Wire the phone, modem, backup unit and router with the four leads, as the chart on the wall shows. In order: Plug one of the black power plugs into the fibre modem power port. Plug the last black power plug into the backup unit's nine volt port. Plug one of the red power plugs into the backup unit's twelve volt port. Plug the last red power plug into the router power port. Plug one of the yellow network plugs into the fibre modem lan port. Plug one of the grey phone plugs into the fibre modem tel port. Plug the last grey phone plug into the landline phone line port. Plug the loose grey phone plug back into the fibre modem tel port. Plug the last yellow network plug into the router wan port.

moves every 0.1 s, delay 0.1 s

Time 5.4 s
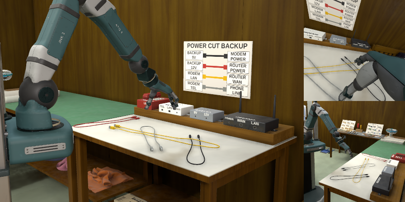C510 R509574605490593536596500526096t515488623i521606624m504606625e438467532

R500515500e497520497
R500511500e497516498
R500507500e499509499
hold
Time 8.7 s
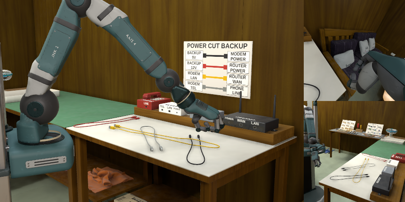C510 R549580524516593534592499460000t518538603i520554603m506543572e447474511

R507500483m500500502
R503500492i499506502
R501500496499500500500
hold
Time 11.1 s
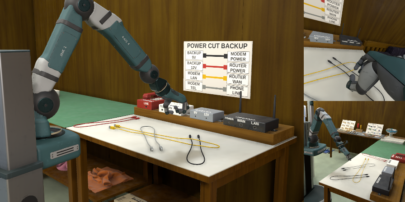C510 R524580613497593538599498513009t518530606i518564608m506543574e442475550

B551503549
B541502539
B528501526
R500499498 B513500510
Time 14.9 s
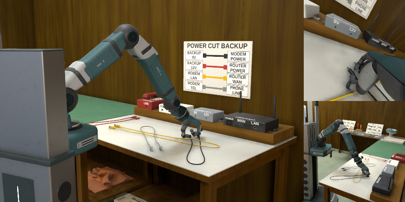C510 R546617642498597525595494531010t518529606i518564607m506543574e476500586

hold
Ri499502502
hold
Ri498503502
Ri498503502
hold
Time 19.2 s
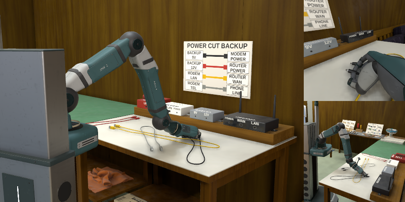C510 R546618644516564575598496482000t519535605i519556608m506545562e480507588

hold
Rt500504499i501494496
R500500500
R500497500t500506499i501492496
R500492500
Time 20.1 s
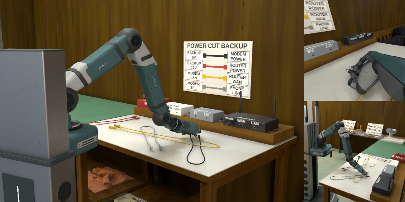C510 R546610644516564575598496482000t518535606i519555608m506545562e476500585

R500480500t501503499m500499502
R500489500
hold
hold
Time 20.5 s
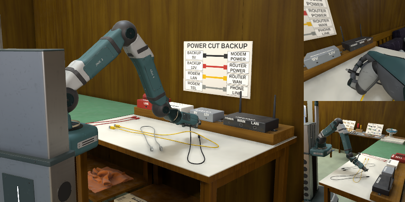C510 R546603643516564575598496482001t518534607i519555607m506544564e473496583

R500500500
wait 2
R495497509502501505500
R489494519504502512500
R483491530505503518500t501504498i500497499m500500501
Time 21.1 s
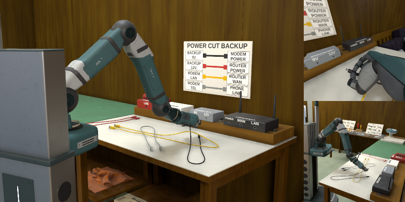C510 R544603646514563576598501481001t518534607i519555607m506544564e471495584

R479490536505505522500
R474490543505507526500t501505497i500496498m500500499
R471491547503508527500t501506497
R469496550501509526500i501495497m500501498
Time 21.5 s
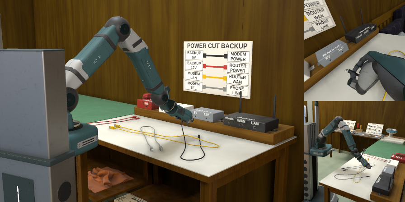C510 R535599662500560580590534475000t519535606i519556608m506544564e464492588

R469501551500510525500t500507497i501494496
R470507551498510523500
R473510551496511521500i501493496
R483511545495511518500t501507497
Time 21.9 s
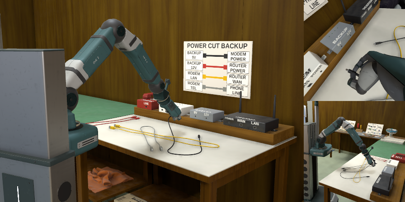C510 R522600682491559580569562462000t518535606i519556608m506545563e461498599

R495510538496510514500
R504508527497508508500
R508505517498505505500
R506502508499503502500
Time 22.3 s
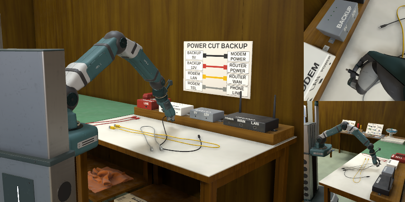C510 R521604696491562578551570451000t519535606i519556608m506545563e463508607

Rt501505498i501495498
Rt500503499i500497499
Rm500499501
hold
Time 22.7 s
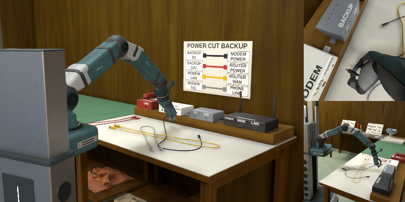C510 R522604698492562578549571449000t519535606i519556608m506545563e463509607

R501500500m500499502
hold
hold
hold
hold
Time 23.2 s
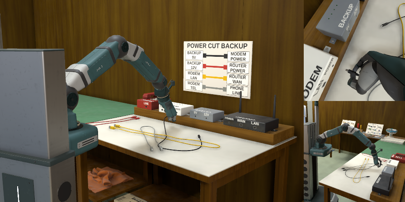C510 R522604698492562578550571449000t518535606i519556608m506544565e464510607

hold
R502499503
R504498506500501501500
R507496509499502501500
R508496511499502501500
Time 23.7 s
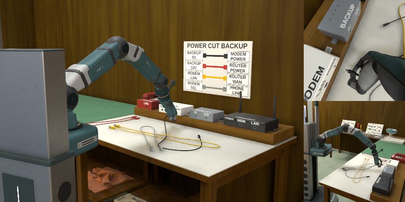C510 R524603700492562578548571449000t518535606i519556608m506544565e464512608

R509497511499502501500
R508497510
R506498507
R504499505
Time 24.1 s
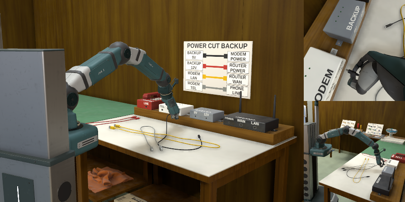C510 R527602704492563578547571447000t518535606i519556608m506544565e466517610

R503500503
hold
hold
hold
hold
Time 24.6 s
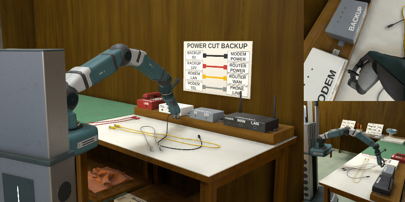C510 R527602705492563578547571447000t518535606i519556608m506544565e466518611

hold
R501500500
R502500501
R502500502
R502500502
R502500502
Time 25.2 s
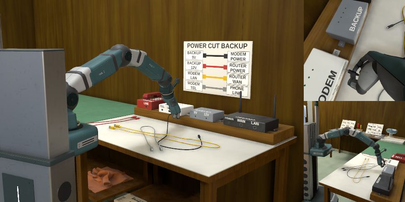C510 R528602705492563578547571447000t518535606i519556608m506544565e467519611

R503500502
hold
hold
Rt502504498i501496498
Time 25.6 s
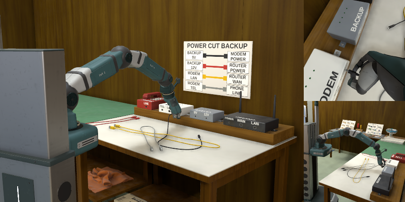C510 R529602706492563578547571447000t518535606i519556608m506544565e467520611

Rt501505498m500501499
Rt501506497i501495497
Ri501494496m500501498
Rt502509496i502491495m500500499
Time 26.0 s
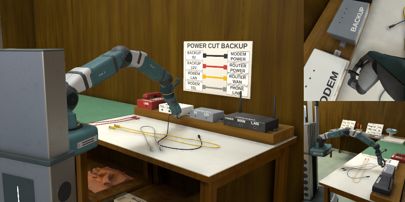C510 R529602706492563578547571447000t518535606i519556608m506545564e467520611

R501499501t502515491i503486491m500500501
R502499502t503520488i504482487m500500501
R503499502
R503499502t503520487i504481486m500500499
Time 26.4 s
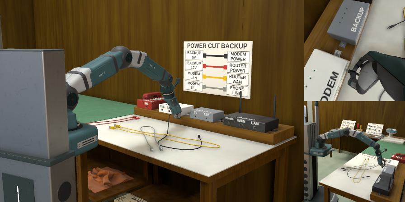C510 R529602706492563578547571447000t518536606i519556608m506545564e467521611

R504500503
R505500504
R506500505
R507499505
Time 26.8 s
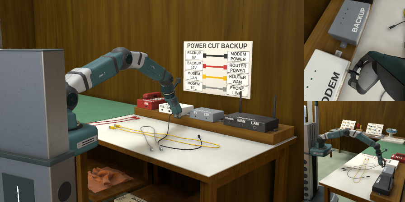C510 R530602706492563577547571447000t517536606i519556608m506545563e468523612

R507500506
R506500506
hold
hold
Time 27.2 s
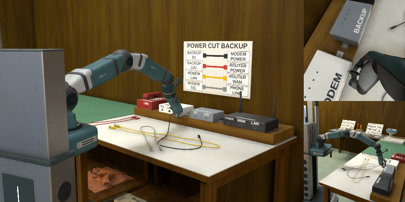C510 R531602707492563577547571447000t516537605i518556609m506545563e468525612

R504500503
hold
hold
R502499502
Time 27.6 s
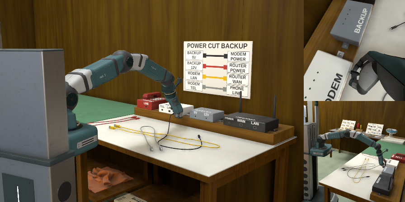C510 R531602707493563577547571447000t516537606i518556609m506545563e468525613

R500499502t507520488i505480485
hold
R502499503
R503500504
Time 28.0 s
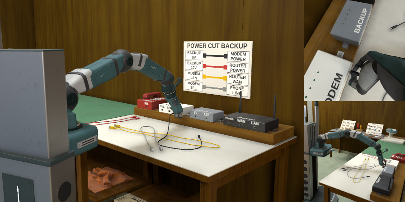C510 R531602708493563578547571447000t517536606i518556609m506545563e468525612

R505499504
R505499505
R505499505t504520487
hold
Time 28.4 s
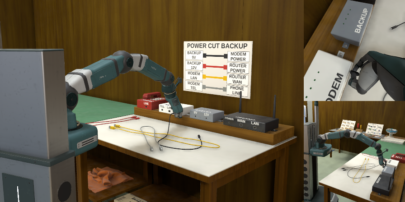C510 R532602708492563577547571447000t517536606i518556609m506545563e468526613

hold
hold
R501499501
R500500499t503515491i504484490
R499500499t501505497i501494497
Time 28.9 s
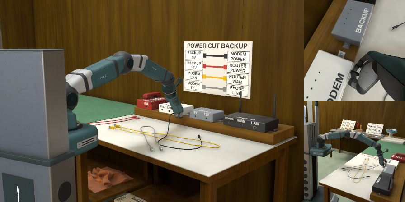C510 R532602708493563578547571447000t517537606i518556609m506545563e468526613

Rt500499500i500501500
Rt500497500i500504500
Rt499495502i499506500
Rt500490500i499510499m500499505
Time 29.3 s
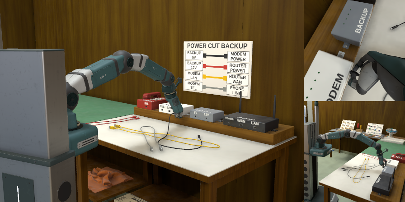C510 R532602708493563578547571447003t517534606i518558609m506545563e468525613

Rt500494501i499507499m500498507
Rt501498499m500498508
R500498498i500499499m500500507
R501491490500501500500t501505498i501494498m500501503
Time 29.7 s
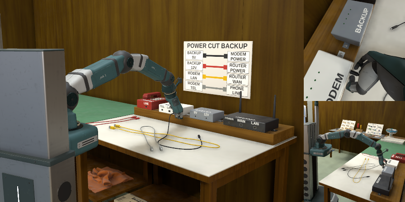C510 R531602708493563578547571447012t517528607i517566608m506543571e468525613

R501482481500502500500t500501500i500499500m500501502
R497472471500502500500t500506498i501496499m500500499
R493466464t500499500i500501501m500500501
R496468454499493495500
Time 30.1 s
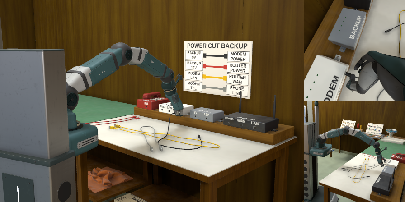C510 R531593699495562578546571446006t518532605i518562607m507543573e465509605

R504476447497485490500t500497501
R514487444496479486500
R520495447494476483500
R524501448493475481500
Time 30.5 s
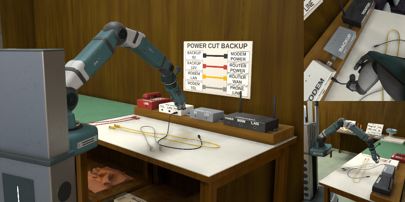C510 R533585678488567574567560457009t518530606i518564608m507543574e463493591

R526504449491476480500
R528509449490477480500
R530513450488478480500
R531517450487479480500
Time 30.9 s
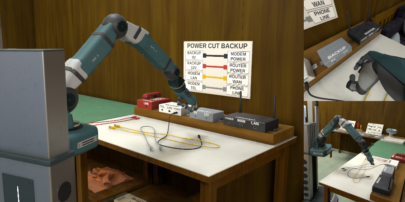C510 R544588657486579560592533479009t518530606i518564608m507543574e466490582

R531520453486480480500
R524522463487482483500
R517523474489485486500
R509521486492489490500
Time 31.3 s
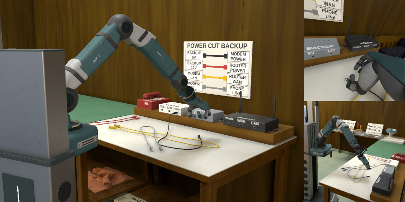C510 R555597639494591541600506502009t518530606i518564608m507543574e472492579

R504518494495492494500
R501511499497496497500
hold
hold
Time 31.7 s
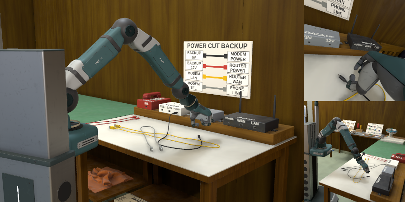C510 R557603637498594534599498512009t518530606i518564608m507543574e474495579

hold
R499505503500498499500
R498512507499497498500i500501500
R497519510498495498500
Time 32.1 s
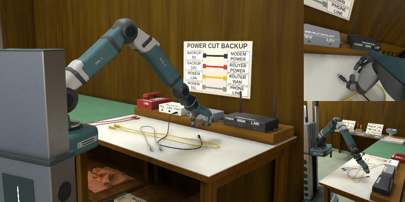C510 R556604637498594534599497513009t518530606i518564608m507543574e475496580

R496523511498495499500
R497523508499497499500
R499522504
R500517502500499500500
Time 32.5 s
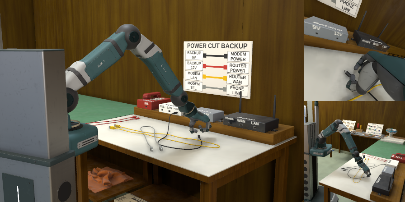C510 R555613641498595531598496519010t518530606i518565608m507543574e478502584

R500511501
R499506500
hold
hold
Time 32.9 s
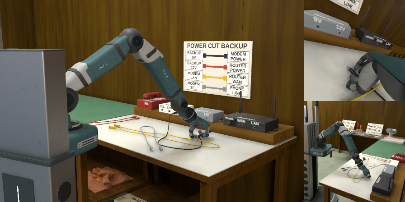C510 R555618641498595531598496519010t518530606i518565608m507543574e480504585

R500500500500500500500
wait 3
Rt500504500i500495500
Rt500505500
hold
Ri501495500
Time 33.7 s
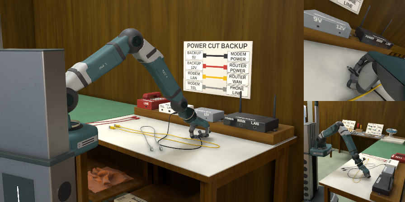C510 R555618641498595531598496519003t518534606i518560608m507543574e480504585

Ri501495500
Rt500501500i501495500
Rt500499499i500500499
Rt500500499i500500499m500500498
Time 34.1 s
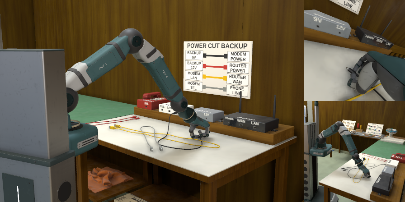C510 R555618641498595531598496519001t518534606i519557608m507543574e480504585

R500500500499499500500t500501499i500498499m500500497
R500501501494494498500t500502500m500500497
R500502501489488497500m500500497
R500503501487484496500t500502500m500500497
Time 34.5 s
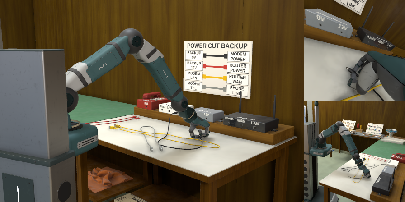C510 R555618641498597524596495528001t518534606i519556608m507544571e480504585

R500503501486483495500
R500504501486482494500
R500504501488483494500
R500504500492489496500
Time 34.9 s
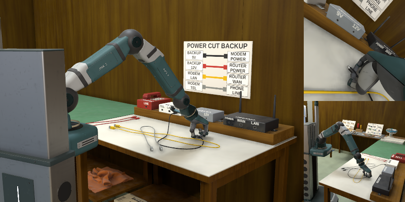C510 R556618641502600505586495551000t518535606i519556608m507544569e480505586

hold
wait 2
Rt500504499i501496499m500500499
R500504499501501501500t500505498i501495498m500500497
R500504499506509503500
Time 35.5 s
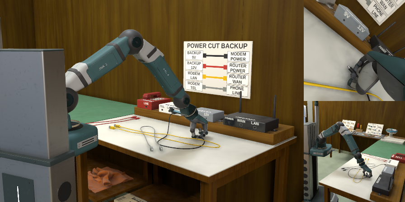C510 R556618641504600503584495554000t518535606i519556607m507544568e480505586

R499503499512517506500m500500497
R499502498515520507500m500501498
R500501498516521507500
R500501499517520506500m500501498
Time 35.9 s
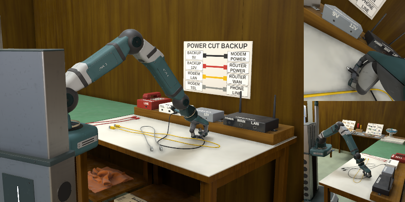C510 R555618641498598519594495534000t517535605i519556607m507544564e480504585

R499500499517519504500
R499500499517517503500
R500501499517516502500
R500501499518515500500
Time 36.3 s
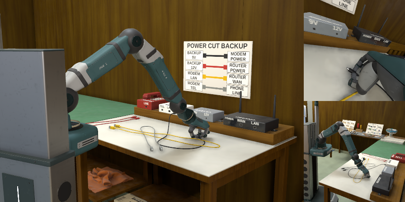C510 R555618642501591542600496507000t517535605i519556608m507545563e480504585

R500501499518513499500
R499501499517511499500
R499502499517510498500
R500502500517509498500
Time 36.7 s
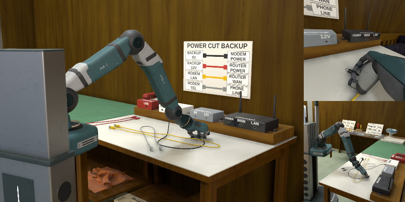C510 R555617642511578562599496488000t517535605i519556608m507545563e481506585

R500501500516508497500
R499501500511505498500
hold
Rt502505498i501495497
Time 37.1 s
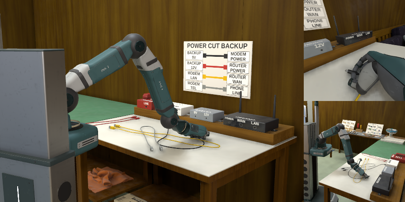C510 R555617642519564574598496478000t517535606i519556608m507545563e483509586

hold
hold
hold
Rt501507498i501493497
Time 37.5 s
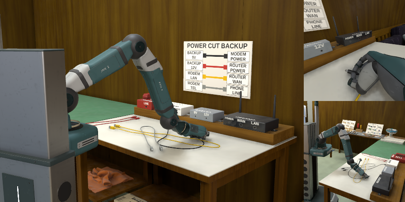C510 R555617642519564574598496478000t518535606i519556608m507545563e483509586

hold
R501498500t501507497i501493496
R501495500
R501490500
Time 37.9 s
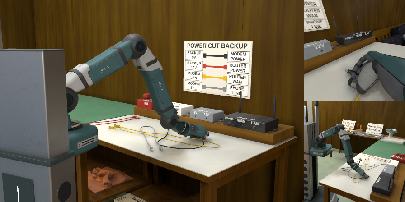C510 R556617642519564574598496478000t518535606i519556608m507545563e482508586

R500485500
R500478500
R499473500
R500473500
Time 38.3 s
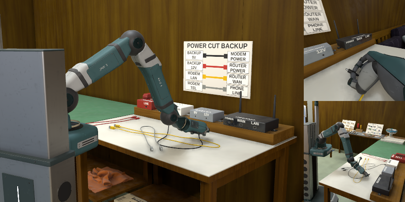C510 R556609642519564574598496478000t518535606i519556608m507545563e479502584

R500479500
R500489500
hold
hold
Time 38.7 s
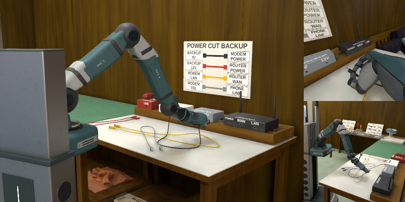C510 R556602642519564574597496478000t518535606i519556608m507545563e476498582

hold
R497500500494497499500
R494500500488493498500
R490499500483489497500
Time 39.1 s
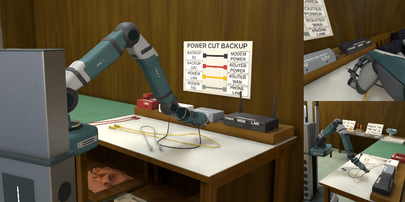C510 R554603642517570570598493483000t518535606i519556608m507545563e475497582

R487500500479486496500
R485500500476483496500
R485501501475481496500
R485501501475479496500
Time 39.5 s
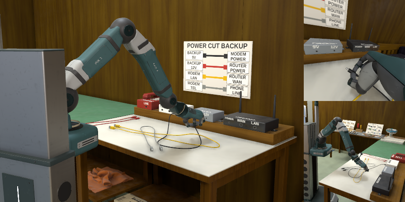C510 R548604641508588547598486510000t518535606i519556608m507545563e472493581

R484502501475478496500
R483504501476478497500
R484506501478478497500
R486510501481480497500
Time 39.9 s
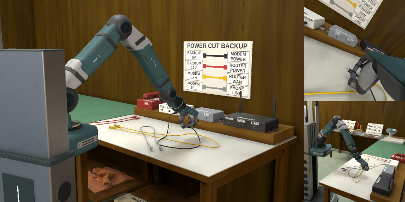C510 R542606640503599516589490545000t518535606i519556608m507545563e469491582

R489514500485483498500
R493518500491490499500
R497518501
R499512501
